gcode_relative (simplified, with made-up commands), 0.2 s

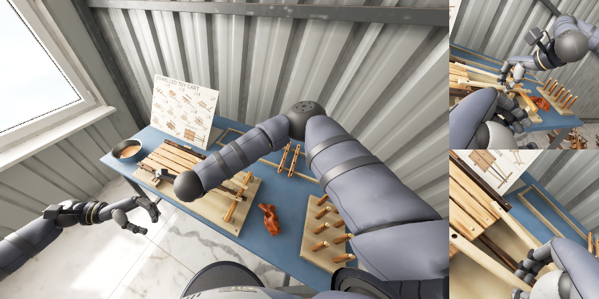R 421 19 72, 2 0 -100, 90 -44 2, 9, tips 15 34 124, 23 59 125, 7 58 125, -10 43 56, -22 41 51. L 296 195 114, -59 -73 -33, -73 66 -16, 20, tips 15 -29 124, 21 -64 126, 4 -64 125, -12 -65 122, -28 -67 110. Base. Camera 130 -9 580, 68 -8 -73, -11 -99 0

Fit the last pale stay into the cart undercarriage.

T1 G91 G1 X-0.8 Y-1.0 Z-0.7 A0.0 B0.0 C0.0 S0.0
T2 G91 G1 X0.0 Y0.0 Z0.0 A0.0 B0.0 C0.0 S20.1
